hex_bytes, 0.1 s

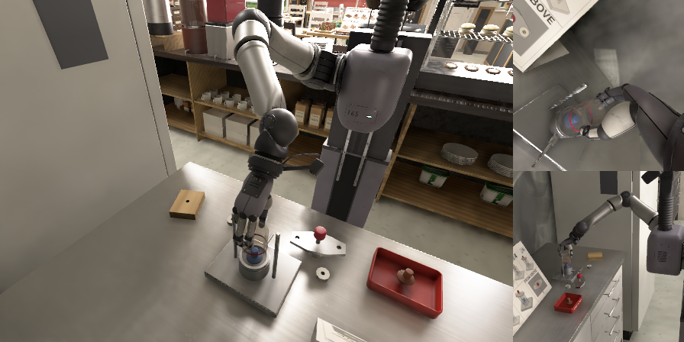R 2 383 322, -2 100 -3, -49 -4 -87, 43, tips 13 10 105, 20 66 106, 5 65 105, -8 36 46. Base. Camera 510, 1 59 80, 100 -2 0

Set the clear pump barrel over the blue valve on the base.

7FF8058068157FD7FEA63800800800800800800800800800800800800800800800
